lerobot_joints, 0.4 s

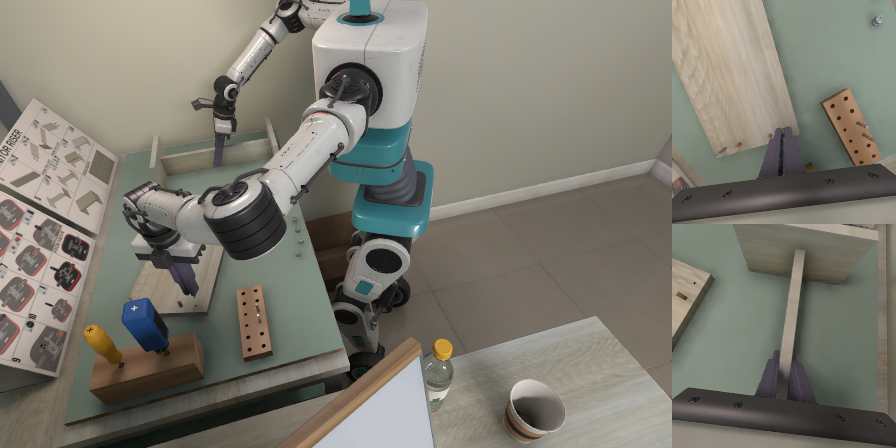R joints 92 20 -127 76 -89 37 30, 596 -104 799, 30 17 -94, 50 -87 0, 16. L joints 95 83 -115 107 85 -71 -58, 371 443 842, 0 0 -100, -99 -13 0, 5. Torso joints 382. Base. Camera -105 863 1534, 20 -69 -69, -97 -25 -4
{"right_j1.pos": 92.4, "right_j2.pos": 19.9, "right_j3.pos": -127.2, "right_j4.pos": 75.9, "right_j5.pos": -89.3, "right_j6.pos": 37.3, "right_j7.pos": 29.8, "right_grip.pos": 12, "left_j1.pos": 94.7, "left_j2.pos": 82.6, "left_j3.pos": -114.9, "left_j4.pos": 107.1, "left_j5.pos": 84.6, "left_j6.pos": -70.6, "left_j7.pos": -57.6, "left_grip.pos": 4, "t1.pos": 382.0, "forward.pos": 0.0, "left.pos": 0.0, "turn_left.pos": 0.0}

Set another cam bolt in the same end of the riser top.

{"right_j1.pos": 92.2, "right_j2.pos": 20.0, "right_j3.pos": -127.0, "right_j4.pos": 75.7, "right_j5.pos": -88.8, "right_j6.pos": 37.2, "right_j7.pos": 29.2, "right_grip.pos": 0, "left_j1.pos": 94.4, "left_j2.pos": 82.9, "left_j3.pos": -115.0, "left_j4.pos": 106.8, "left_j5.pos": 84.4, "left_j6.pos": -70.1, "left_j7.pos": -58.1, "left_grip.pos": 0, "t1.pos": 382.0, "forward.pos": -0.1, "left.pos": 0.0, "turn_left.pos": 0.0}
